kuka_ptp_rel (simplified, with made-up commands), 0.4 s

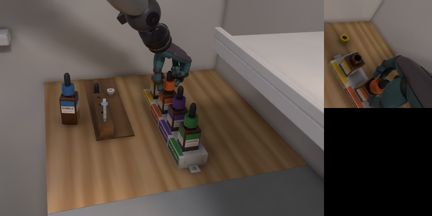R joints 53 53 27 88 -24 11 -8, 587 -290 116, -2 0 -100, 98 -20 -2, 38, tips 15 20 124, 24 74 125, 6 74 125, -10 40 66, -21 39 60. Torso joints 790. Base. Camera -84 -709 534, 71 46 -53, 57 -82 7

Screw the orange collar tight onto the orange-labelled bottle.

PTP_REL {A1 7.39, A2 19.06, A3 24.09, A4 -19.63, A5 -2.88, A6 35.61, A7 -47.35}
GRIP(38.3)
